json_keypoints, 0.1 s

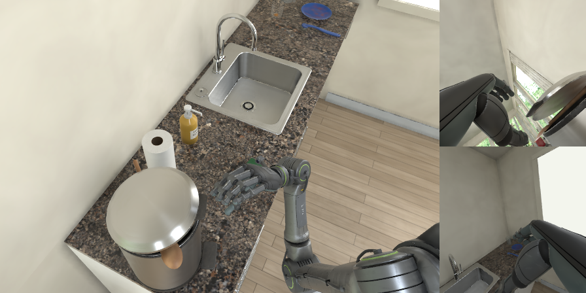R 673 -514 605, 58 55 -60, 81 -47 35, 114, tips 18 -13 147, 25 124 148, 5 125 149, -15 125 145, -33 123 122. L 397 472 422, -37 89 -27, -7 -31 -95, 87, tips 18 -3 148, 25 -108 149, 5 -108 149, -15 -109 145, -33 -110 129. Camera 40 634 1164, 56 -22 -80, -32 -95 4
{"right": {"points": [604.1, -580.6, 677.2, 618.8, -483.0, 581.5, 727.8, -545.6, 628.4], "thumb": [17.7, -12.7, 147.0], "index": [25.1, 124.1, 148.4], "middle": [4.7, 124.6, 149.1], "ring": [-14.9, 125.1, 144.7], "little": [-33.4, 123.0, 122.4]}, "left": {"points": [440.7, 365.1, 453.9, 393.0, 455.1, 370.8, 400.4, 488.8, 472.3], "thumb": [17.9, -3.1, 148.1], "index": [25.2, -108.2, 149.2], "middle": [4.9, -108.1, 149.0], "ring": [-15.0, -109.0, 145.0], "little": [-32.9, -110.0, 128.6]}}

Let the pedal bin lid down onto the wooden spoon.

{"right": {"points": [603.9, -580.3, 677.4, 618.7, -482.7, 581.7, 727.6, -545.3, 628.8]}, "left": {"points": [437.5, 345.3, 464.6, 386.4, 422.0, 365.1, 389.6, 471.0, 481.6], "thumb": [17.9, 7.5, 148.1], "index": [25.2, -117.5, 149.2], "middle": [4.9, -119.1, 149.0], "ring": [-15.0, -119.6, 145.0], "little": [-32.9, -119.0, 124.6]}}
